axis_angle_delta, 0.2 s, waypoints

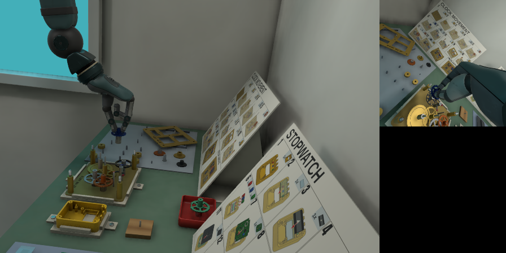R 509 -193 936, 4 -1 -100, 90 -43 4, 0, tips 15 37 125, 16 57 126, 6 45 63. Base. Camera 257 -950 1230, 49 80 -33, 87 -49 10

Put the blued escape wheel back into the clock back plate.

position: -2.3 -5.0 -0.5; rotation: -0.09 0.00 -1.00 6.1; thumb: 0.2 1.0 -0.3; index: 0.2 -0.9 -0.3; middle: 0.0 0.0 0.0
base: 0.0 0.0 0.0
